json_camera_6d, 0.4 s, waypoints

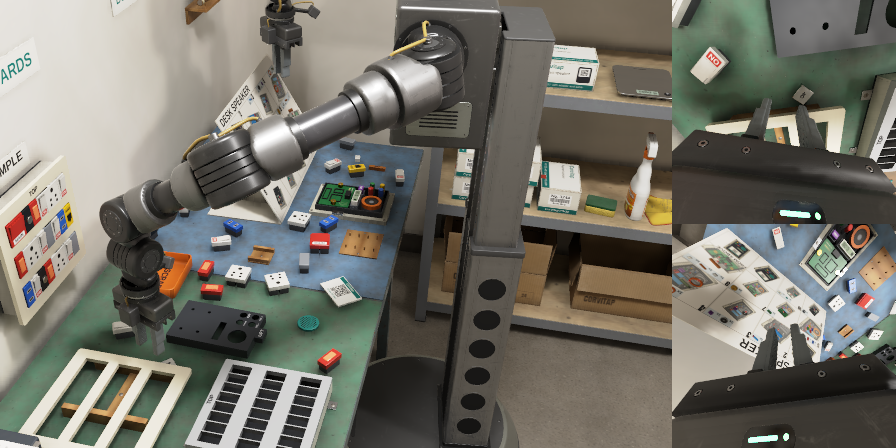R -131 -372 1819, -2 83 56, 61 45 -65, 19. L -350 223 1414, -2 83 56, 82 33 -46, 36. Base. Camera 1045, 2 -83 -56
{"right": {"position": [-0.131, -0.372, 1.819], "rotation": [0.790, -0.333, 0.515, 0.613, 0.452, -0.648], "gripper": 0.019}, "left": {"position": [-0.350, 0.223, 1.414], "rotation": [0.570, -0.453, 0.686, 0.821, 0.332, -0.464], "gripper": 0.036}, "base": [0.000, 0.000, 0.000]}

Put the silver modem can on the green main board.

{"right": {"position": [-0.131, -0.373, 1.819], "rotation": [0.790, -0.333, 0.515, 0.613, 0.452, -0.648], "gripper": 0.019}, "left": {"position": [-0.313, 0.229, 1.415], "rotation": [0.831, -0.303, 0.467, 0.557, 0.476, -0.681], "gripper": 0.036}, "base": [0.000, 0.000, 0.000]}
